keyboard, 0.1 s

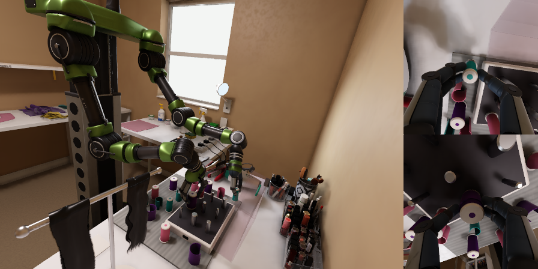R 21 503 646, -1 100 -2, -81 -1 -59, 38, tips 0 -28 145, 12 27 147, -12 27 147. L 222 499 720, 19 98 -9, -43 0 -90, 18, tips 0 19 145, 12 -16 147, -12 -17 147. Base. Camera 593, 4 32 95, 99 -12 0

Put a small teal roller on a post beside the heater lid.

R> r4 z5 thumb 0 -1 0 index 0 1 0 middle 0 1 0 L> a7 r12 s9 q4 x15 thumb 0 1 0
